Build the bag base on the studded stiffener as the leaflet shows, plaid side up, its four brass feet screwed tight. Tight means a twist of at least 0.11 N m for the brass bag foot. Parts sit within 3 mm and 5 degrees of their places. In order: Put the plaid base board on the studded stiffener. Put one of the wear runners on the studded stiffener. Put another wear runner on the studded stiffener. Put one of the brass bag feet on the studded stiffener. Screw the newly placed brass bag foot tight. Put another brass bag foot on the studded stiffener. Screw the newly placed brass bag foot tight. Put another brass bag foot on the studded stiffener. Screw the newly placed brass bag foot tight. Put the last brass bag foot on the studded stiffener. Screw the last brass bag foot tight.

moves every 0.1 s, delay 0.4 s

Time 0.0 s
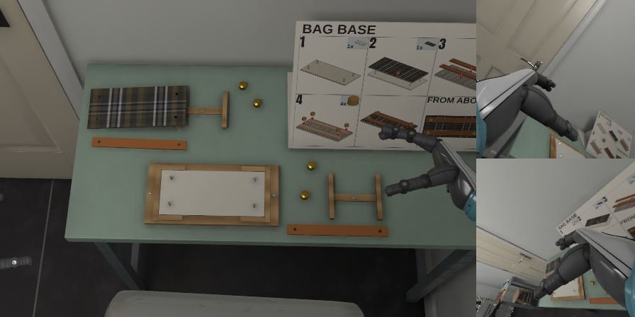C567 R555737350400505508509526596096t515488623i521606624m504606625e578753258 L401758329587507548547514413096t515512623i521394624m504394625e383726224

hold
B502504501
B508515504
B516529508
B521540511
B524545513
B524545512
B520538510
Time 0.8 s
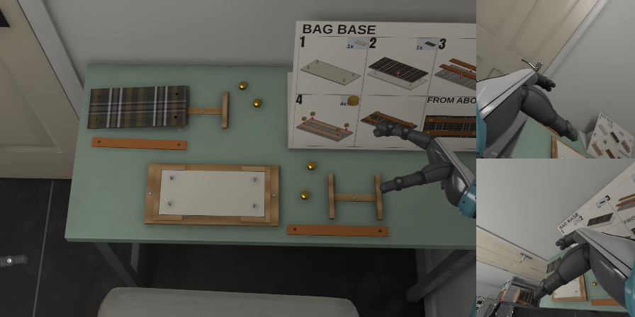C567 R551737353400504507508526596096t515488623i521606624m504606625e576753260 L397757330587507549548514413096t515512623i521394624m504394625e381726225

B514527508
B507513504
hold
hold
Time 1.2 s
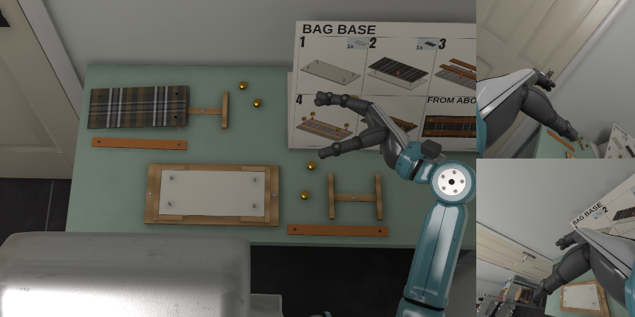C567 R527737368400505503504526597096t515488623i521606624m504606625e557753275 L374758339585507552551514415096t515512623i521394624m504394625e364726233

hold
hold
hold
hold
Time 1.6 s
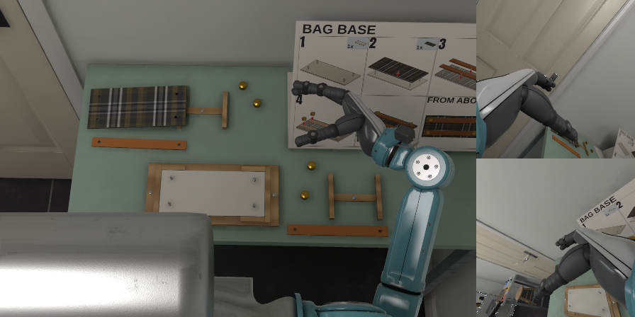C567 R521737371400505502503526597096t515488623i521606624m504606625e550753280 L368758341584507553552514416096t515512623i521394624m504394625e356726236

hold
hold
hold
R500501500 L500501500
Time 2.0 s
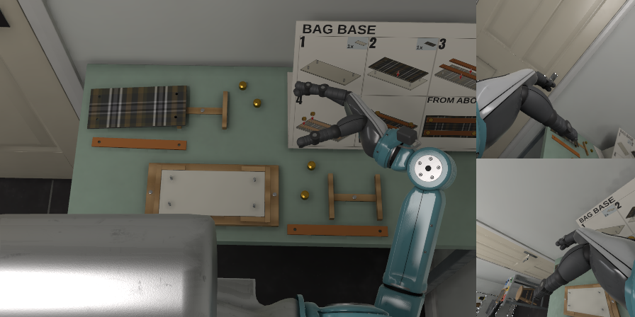C567 R521737371400505502503526597096t515488623i521606624m504606625e550753280 L368758341584507553552514416096t515512623i521394624m504394625e357726236

R500504500e504503499 L500504500e496501501
R500510500e508508497 L500510500e493503502
R500517500e509514497 L500516500e492508503
R500522500e507518497 L500522500e493513504
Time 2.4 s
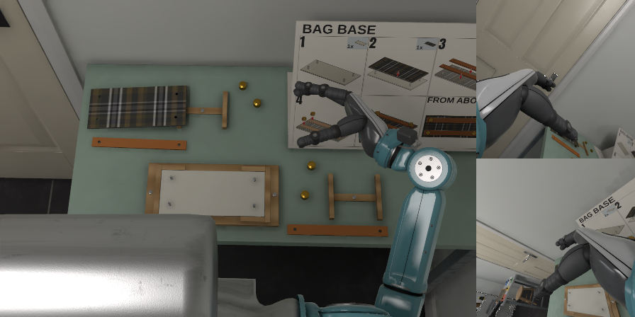C567 R521737371400505502503526597096t515488623i521606624m504606625e550753280 L368758341584507553552514416096t515512623i521394624m504394625e357726236

R500527500e506520497 L500527500e494517506
R500526500e505520497 L500526500e496517505
R500522500e505519498 L500522500e497516503
R500520500e505519499 L500520500e497515503
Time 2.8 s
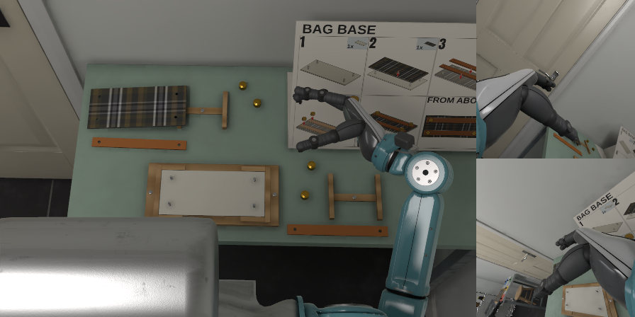C567 R521743371400505502503526597096t515488623i521606624m504606625e552756279 L369763341584507553552514416096t515512623i521394624m504394625e355727237

R500521500e504519499 L501521500e497516503
R500520501e504519500 L500520501e497516502
R500520500e504519500 L500520500e498516502
R500520500499500500500e504519499 L500520500e498516503
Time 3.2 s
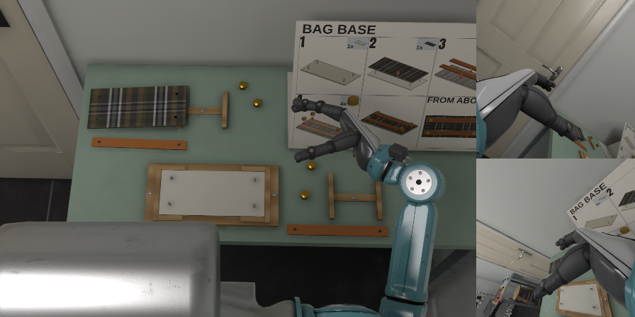C567 R521753371400505502503526597096t515488623i521606624m504606625e555765278 L368774341584507553552514416096t515512623i521394624m504394625e353735239

R500521500e504519499 L500520500e498515503
R500520500e504519499 L500519500e497515503
R500520500e504519499 L500520500e498515503
R500519500e505519499 L500520500e498515503
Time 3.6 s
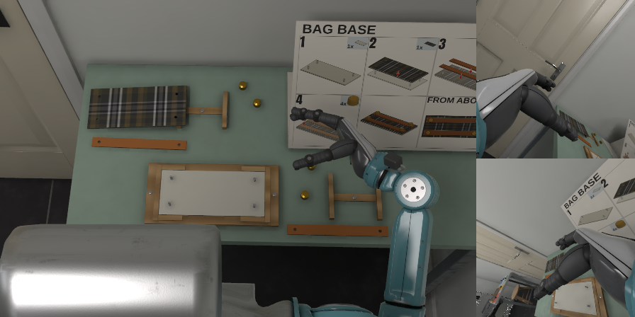C567 R521762371400505502503526597096t515488623i521606624m504606625e556773277 L369783341584507553552514416096t515512623i521394624m504394625e352742240

R500520500e505519499 L500520500e498515503
R500519500e506518499 L500519500e497514504
R500515500501500500500e507517499 L500515500e497512503
R500509499e508512499 L500510500e496507502
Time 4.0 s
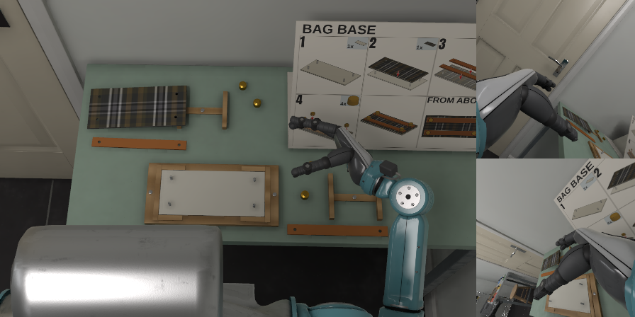C567 R521771371400505502504527596096t515488623i521606624m504606625e558781277 L368791341584507553552514416096t515512623i521394624m504394625e351748241

Re506504499 Le497502502
hold
hold
hold
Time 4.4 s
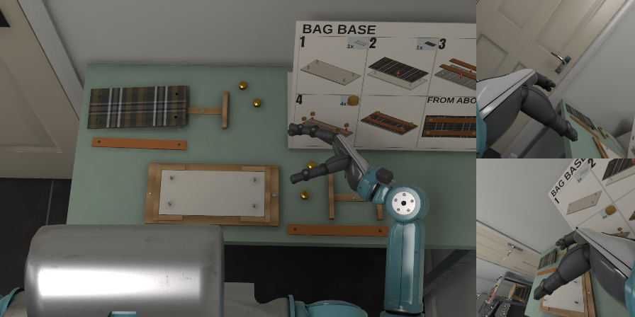C567 R521778371400505502504526597096t515488623i521606624m504606625e561789277 L368799341584507553552514416096t515512623i521394624m504394625e349755243

hold
hold
Lt500504499i500495498m500498499
Lt497512494i500486493m500491495
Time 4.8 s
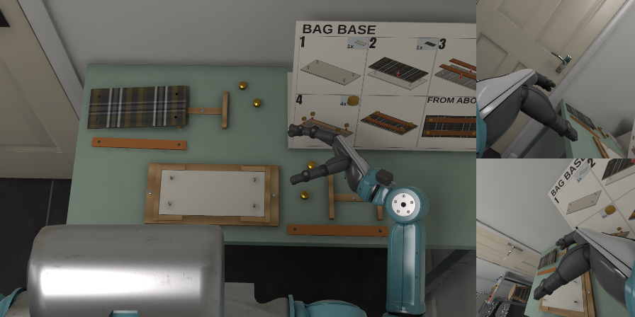C567 R521778371400505502504526597096t515488623i521606624m504606625e562790276 L368799341584507553552514416096t515512623i521394624m504394625e349755243

Lt501519488i500483489m500485490
Lt503519486i500481485m500484488
Lt501513489m500485488
Lt500507494m500490492
Lt497502497
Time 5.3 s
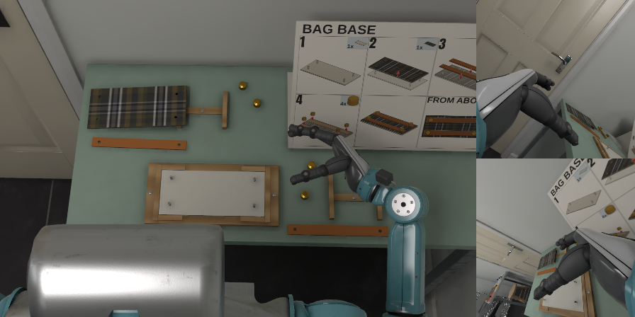C567 R521778371400505502504526597096t515488623i521606624m504606625e562790276 L368799341584507553552514416096t514520620i521387621m504388622e349755243

Li500499499
L502500502t500497502i500504503m500503503
L510501509500501502500t501491507i500510508m500509508
L519502517500501505500t501489510i500512510m500512510
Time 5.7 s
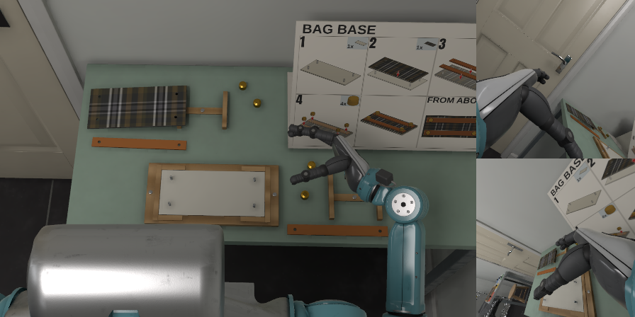C567 R521778371400505502504526597096t515488623i521606624m504606625e562790276 L368799341584507553552514416096t516536607i521371608m504371609e349755243

L528503526500502507500t501490508i500512509m500512509
L534504531500502509500t500493505i500512508m500512508
L537504534499503510500t500495503i500506504m500505504
L539503535499503511500t500496502i500505503m500505503
